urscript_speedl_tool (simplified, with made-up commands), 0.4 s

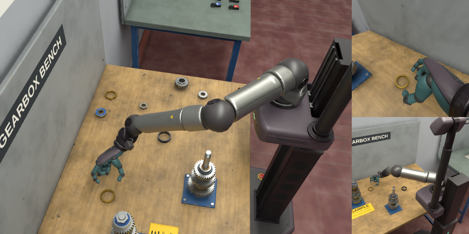R -177 1172 671, 8 85 -53, -99 1 -15, 41, tips 15 8 117, 15 85 118, 6 43 74, -10 41 66, -21 39 59. Base. Camera 1236, 5 76 65, 100 -6 0

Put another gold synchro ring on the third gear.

speedl(in_tool([-0.001, 0.005, 0.015, -0.01, 0.00, 0.02]), a=5)
rq_move(146)
set_thumb([0.000, 0.000, 0.000])
set_index([0.000, 0.000, 0.000])
set_middle([0.000, 0.000, 0.000])
set_ring([0.000, 0.000, 0.000])
set_little([0.000, 0.000, 0.000])
set_base([0.000, 0.000, 0.000])
